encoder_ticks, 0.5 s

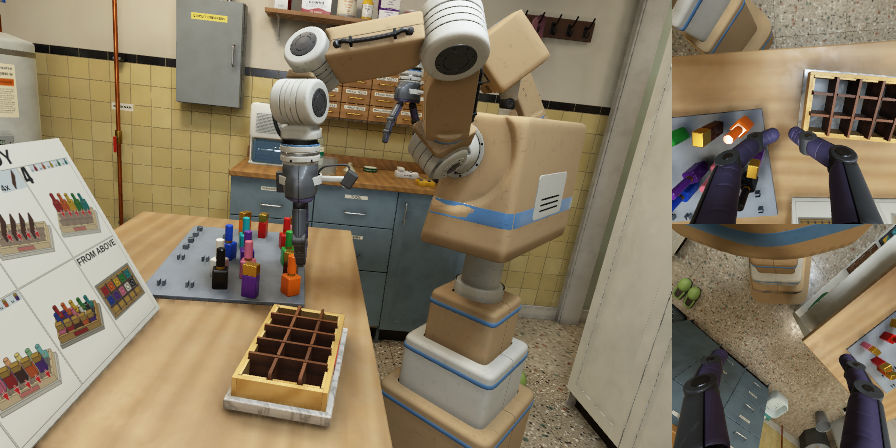R joints 162 -20 -115 72 -50 77 106, 279 50 1140, 0 0 -100, 0 100 0, 126, tips 0 -74 146, 0 74 147. L joints 39 140 -58 110 -72 36 29, 57 610 979, -6 -7 -100, -69 73 -1, 10, tips 0 13 146, 0 -13 146. Torso joints 436. Base. Camera -418 1071 1223, 64 -72 -27, -73 -68 10
3893,1818,737,2866,1475,2924,3259,126,0,-74,146,0,74,147,2487,3641,1385,3295,1231,2455,2373,10,0,13,146,0,-13,146,436,0,0,2048

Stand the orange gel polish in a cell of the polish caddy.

3893,1817,739,2865,1475,2924,3260,126,0,-74,146,0,74,147,2503,3599,1550,3461,1234,2398,2712,12,0,14,146,0,-14,146,436,0,0,2048
